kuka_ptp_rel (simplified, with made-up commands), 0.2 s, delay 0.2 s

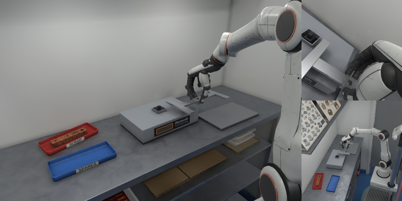R joints 23 6 104 16 48 -62, 625 -150 120, -1 -1 -100, 99 16 -1, 30, tips 21 41 176, 34 92 178, 9 93 177, -14 61 79, -31 59 72. Torso joints 368. Base. Camera -151 450 531, 83 -38 -40, -43 -90 -3

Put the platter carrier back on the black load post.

PTP_REL {A1 -5.43, A2 -0.27, A3 -0.58, A4 -4.22, A5 -1.43, A6 8.88}
GRIP(15.5)
